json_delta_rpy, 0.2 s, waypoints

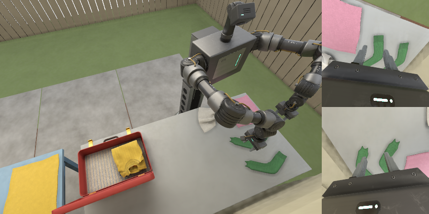R 560 -124 197, 1 2 -100, -99 16 0, 50. L 521 194 197, 2 -1 -100, 99 -11 2, 47. Base. Camera 626 -744 1146, -51 26 -82, 49 87 -3

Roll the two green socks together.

{"right": {"position": {"x": 9.1, "y": 1.3, "z": -10.2}, "rotation": {"roll": -0.5, "pitch": 0.2, "yaw": 6.0}, "grip": 0.48}, "left": {"position": {"x": 25.3, "y": -4.3, "z": -10.2}, "rotation": {"roll": 0.7, "pitch": 0.9, "yaw": -9.5}}, "base": {"forward": 0.1, "left": 0.0, "turn_left": 0.0}}
